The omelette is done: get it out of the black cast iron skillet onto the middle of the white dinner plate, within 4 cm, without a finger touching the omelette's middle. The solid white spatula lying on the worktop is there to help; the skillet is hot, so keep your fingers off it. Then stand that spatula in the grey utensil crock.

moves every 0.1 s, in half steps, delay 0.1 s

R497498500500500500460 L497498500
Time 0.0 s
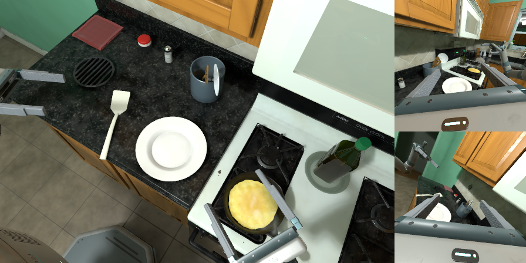C562 R522648291455507589580458543128e534715190 L405652358600507495497475403128e302723367

R494502505500502500460 L493498501500502500500
R487506516498504501460 L487498503500504500500
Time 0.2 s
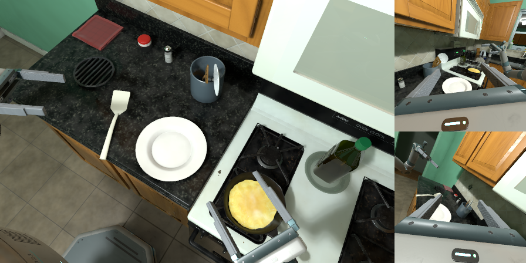C562 R522648291455507589580458543099e534715190 L405652358600507495497475403128e302723367

R476516534494506502467 L476500509500510500500
R465528556491510505500 L461500516500518500500
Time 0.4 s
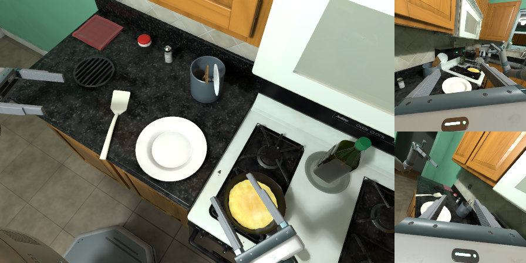C562 R521649293457507590581459542071e533715190 L404652358600507494496475403128e302724367

R454540580488514507500 L443500525500526500500
R445552603483518508500 L428498532500534500500
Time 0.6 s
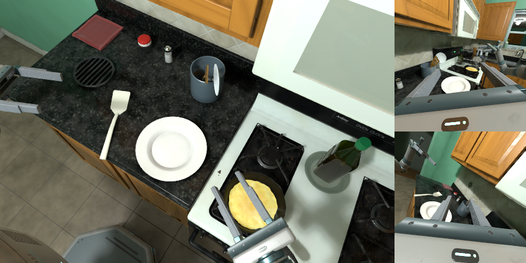C562 R518651298459509591582461541055e534714190 L401652360599507488490475404128e301724366

R439556618482520509500 L419498534500538500500
R438558621482522509500e533444532 L418498535500538497500
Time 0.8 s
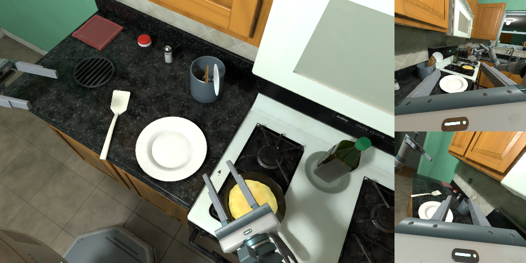C562 R513656307464513592586466539055e535712189 L395652363597508478480475405128e300725365

R441560624485522510500e530480586 L424498530502534499500
R443560628485522510500e523516638 L434498527500530500500
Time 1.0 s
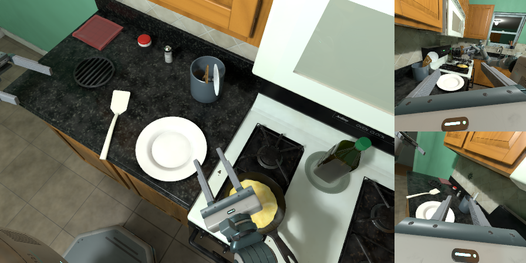C562 R508661318469518593589470535055e538706191 L388652366594507467470475408128e300725365

R442560629483522511500e511536673 L449498520500522500500
R442558626482522509500 L463498514500516500500
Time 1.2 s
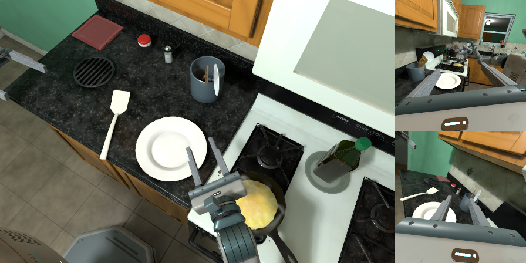C562 R503667329474521594592474531055e540707200 L382652368591507459462475411128e301724366

R436558621482522509500 L475498507500510500500
R427560617482524509500
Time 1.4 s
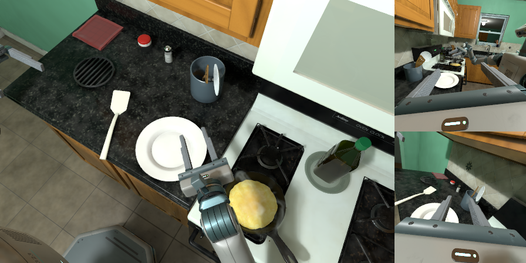C562 R498672340480526594594479526055e540711216 L379652370589507455458475413128e301723367

R418560609482524509500
R411560597482524509500
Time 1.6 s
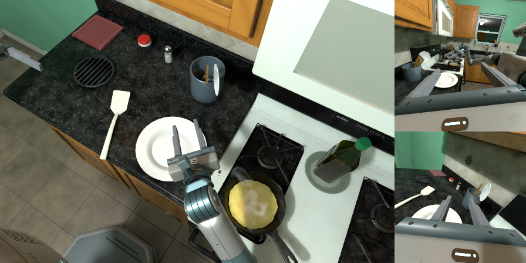C562 R492678350485530594596483521055e538714231 L378652370588507454456475414128e301723367

R401560582480524511500
R390564568480524511500
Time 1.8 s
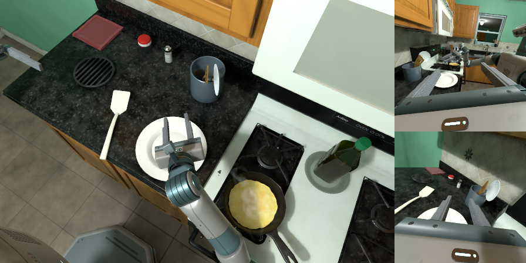C562 R485683359491535593598487515055e533717247 L378652370588507454456475414128e301723367

R383562553480524511500
R500498497500500500500
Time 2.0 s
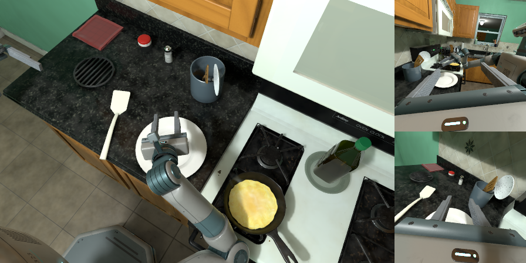C562 R478687363495539592599489510055e527720260 L378652370588507453456475414128e301723367

R504508502
hold
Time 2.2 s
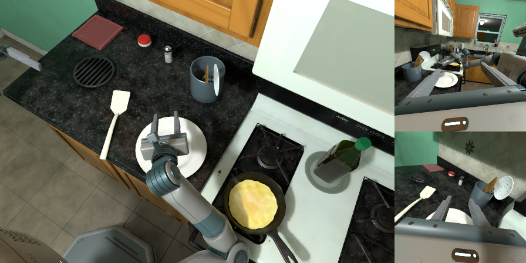C562 R478688363495539592599489510055e527720260 L378652370588507454457475413128e301723367

R499502498
R500500497
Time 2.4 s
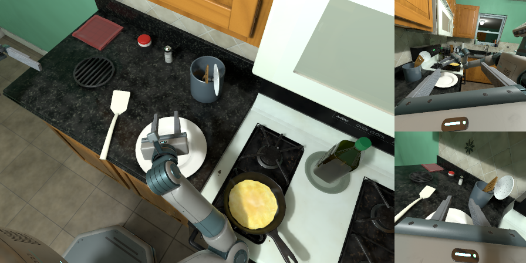C562 R478688363495539592599489510055e527720260 L378652370588507454457475413128e301723367

R502500499
Re506492495
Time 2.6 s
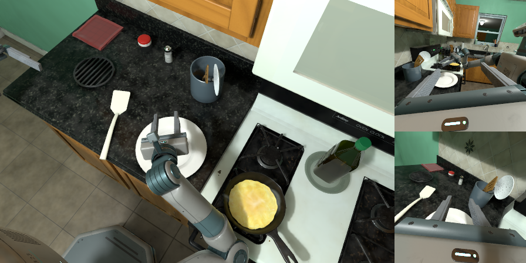C562 R478688363495540592599489510055e527720260 L378652370588507454457475413128e301723367

Re514482492
Re520474487
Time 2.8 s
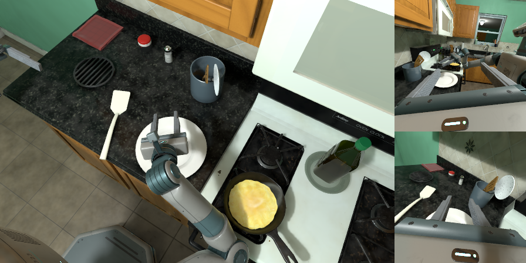C562 R478688363495540592599490510055e527720260 L378652370588507454457475413128e301723367

hold
hold
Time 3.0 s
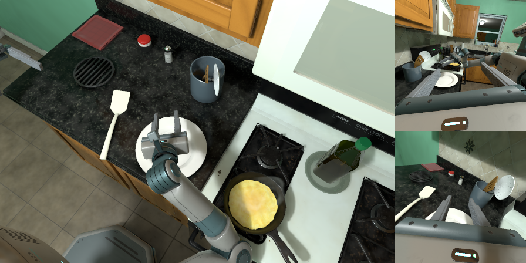C562 R478688364495540592599489510055e528718259 L378652370588507454457475413128e301723367

hold
hold
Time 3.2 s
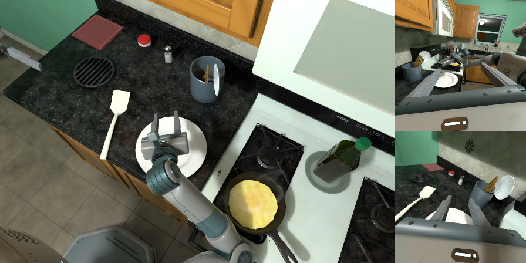C562 R478688363495540592599489510055e529717259 L378652370588507454457475413128e301723367

hold
R500498497e512484493
Re529456482
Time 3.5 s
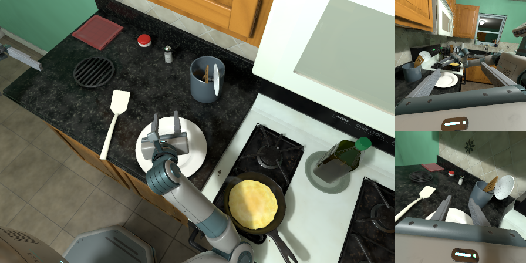C562 R478688363495540592599490510055e529717258 L378652370588507454457475413128e301723367

Re542434472
Re545424467
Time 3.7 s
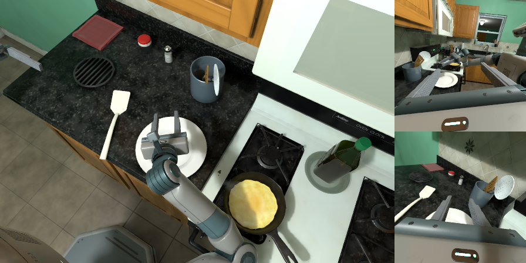C562 R478688363495540592599489510055e531714257 L378652370588507454457475413128e301723367

Re542418469
Re539420469
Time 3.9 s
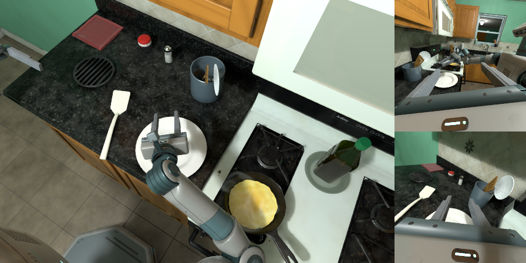C562 R478688363495539592599489510055e535707255 L378652370588507454457475413128e301723367

Re533416474
Re528416477
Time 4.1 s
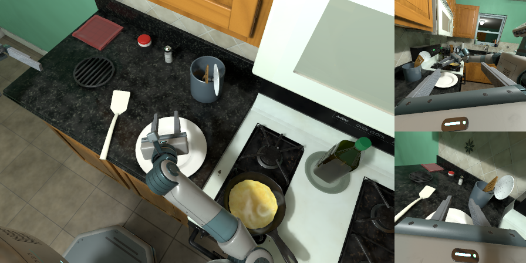C562 R478688363495539592599489510055e538700252 L378652370588507454457475413128e301723367

Re525418477
Re519420482
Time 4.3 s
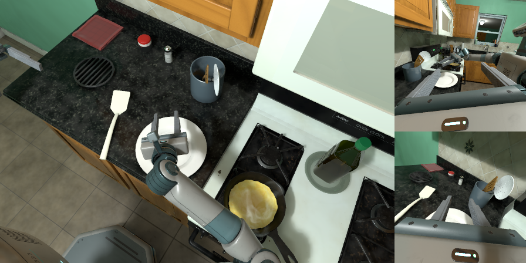C562 R478688363495539592599489510055e541693250 L378652370588507454457475413128e301723367

Re518420481
Re515424483
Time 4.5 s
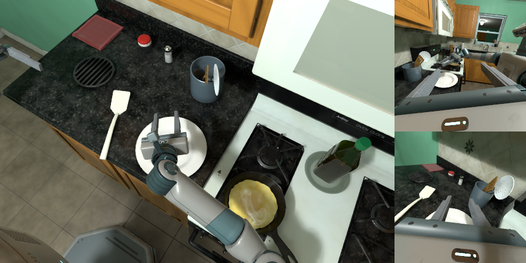C562 R478688363495539592599489510055e543686249 L378652370588507454457475413128e301723367

Re510440487
hold
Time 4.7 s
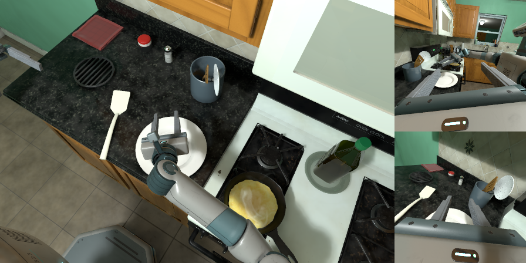C562 R478688363495539592599489510055e544680247 L378652370588507454457475413128e301723367

hold
hold
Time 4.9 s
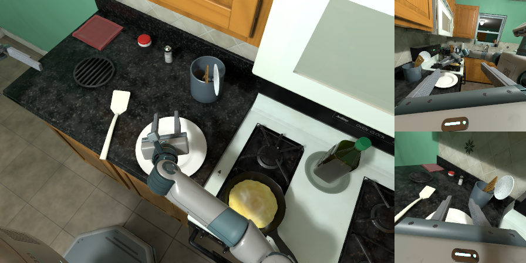C562 R478688363495539592599490510055e545676246 L378652370588507454457475413128e301722367

hold
R490500500498502501500
R477504503
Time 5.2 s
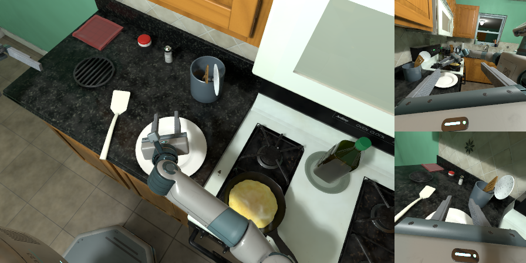C562 R478688363495540592599490510055e545675246 L378652370588507454457475413128e301723367

R453510509496506501500
R431518517493508503500e470506593
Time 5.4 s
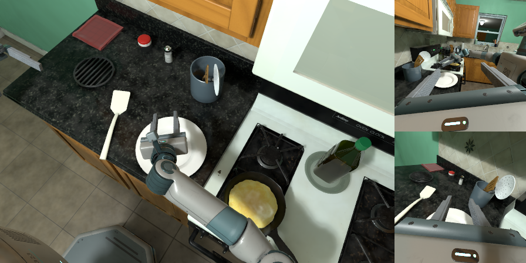C562 R477688364495540591599490510055e544675248 L378652370588507454457475413128e301723367

R405524522489512506500e449504631
R386530525488516507500e427504656
